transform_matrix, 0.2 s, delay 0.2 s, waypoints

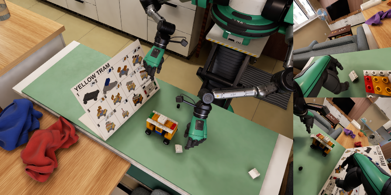R 421 -238 196, -1 -1 -100, 100 0 -1, 23, tips 15 20 124, 15 73 126, 7 44 74, -10 40 66, -21 39 60. L 601 29 89, 10 -19 -98, -88 -48 0, 26, tips 15 -18 124, 15 -75 125, 7 -44 74, -9 -40 66, -21 -39 59. Base. Camera 1111 146 1017, -53 -33 -78, -53 85 0
right matrix: 0.001 1.000 -0.009 0.421 1.000 -0.001 -0.005 -0.238 -0.005 -0.009 -1.000 0.196; gripper: 0.023; thumb: 0.015 0.020 0.124; index: 0.015 0.073 0.126; middle: 0.007 0.044 0.074; ring: -0.010 0.040 0.066; little: -0.021 0.039 0.060
left matrix: 0.465 -0.879 0.100 0.601 -0.859 -0.476 -0.190 0.029 0.215 0.003 -0.977 0.089; gripper: 0.026; thumb: 0.015 -0.018 0.124; index: 0.015 -0.075 0.125; middle: 0.007 -0.044 0.074; ring: -0.009 -0.040 0.066; little: -0.021 -0.039 0.059
base: 0.000 0.000 0.000

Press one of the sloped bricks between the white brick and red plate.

right matrix: 0.000 1.000 -0.009 0.421 1.000 0.000 -0.005 -0.238 -0.005 -0.009 -1.000 0.196; thumb: 0.016 0.021 0.124; little: -0.022 0.039 0.059
left matrix: 0.532 -0.836 0.134 0.615 -0.809 -0.548 -0.212 0.012 0.251 0.005 -0.968 0.065; gripper: 0.027; thumb: 0.015 -0.018 0.125; middle: 0.007 -0.043 0.074; ring: -0.009 -0.040 0.065
base: 0.001 0.000 0.000
